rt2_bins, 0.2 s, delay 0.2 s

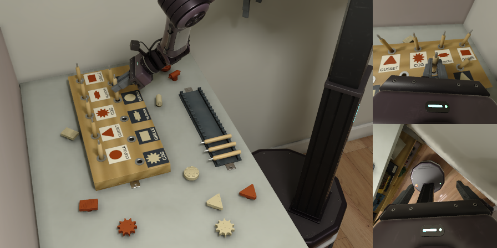R 278 -131 988, 0 0 -100, 0 -100 0, 110. L 517 376 892, 68 47 -57, 57 -82 0, 11. Base. Camera -206 1250 1788, 34 -64 -69, -88 -48 0

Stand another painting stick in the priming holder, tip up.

0 128 128 128 128 128 128 0 128 128 117 128 128 128 254 128 128 128
